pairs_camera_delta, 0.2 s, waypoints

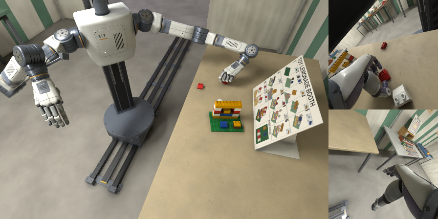R -389 8 755, 3 65 76, 44 67 -59, 96, tips 15 -12 123, 21 106 124, 4 106 125, -13 107 122, -28 104 102. L 379 -175 1222, -10 70 71, 88 -27 39, 24, tips 17 -20 107, 17 -74 108, 6 -44 74, -10 -40 66, -22 -39 59. Base. Camera 838, -3 -65 -76

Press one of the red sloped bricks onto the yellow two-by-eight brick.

R: position x=+0 y=+1 z=+0 | L: position x=+0 y=+8 z=+9 rotation rx=+0.4 ry=-0.1 rz=+0.1 grip=-1 thumb thumb_x=+0 thumb_y=+0 thumb_z=+0 index index_x=+0 index_y=+1 index_z=+0 middle middle_x=+0 middle_y=+0 middle_z=-1 ring ring_x=+0 ring_y=+0 ring_z=-1 little little_x=+0 little_y=+0 little_z=-1 | base forward=+0 left=+0 turn_left=+0.0
